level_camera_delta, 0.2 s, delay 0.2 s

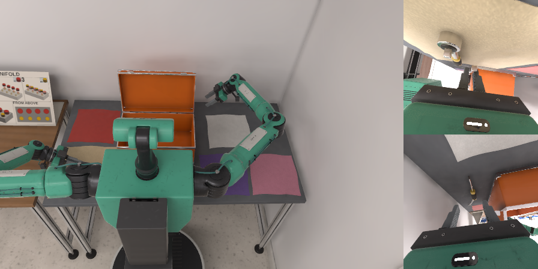R 124 1178 1230, -71 71 -1, 2 1 -100, 56. L -514 1279 832, 85 53 3, -3 0 100, 10. Base. Camera 1329, 6 77 64, 100 -8 0

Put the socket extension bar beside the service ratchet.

R500500500 L500501495500500500490 B500500500
